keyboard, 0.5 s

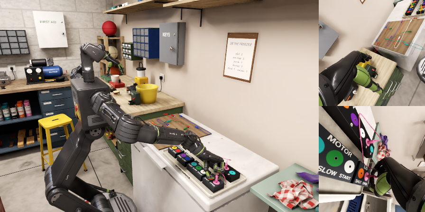R 260 624 747, 16 82 -56, 97 -1 26, 1, tips 16 35 106, 18 56 109, 7 45 63, -10 43 56, -22 42 51. L -356 319 1635, -1 100 0, -100 -1 0, 96, tips 15 12 123, 21 -106 124, 4 -106 125, -13 -107 122, -28 -104 102. Base. Camera 686, 0 34 94, 100 0 0

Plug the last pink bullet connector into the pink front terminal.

R> f2 x1
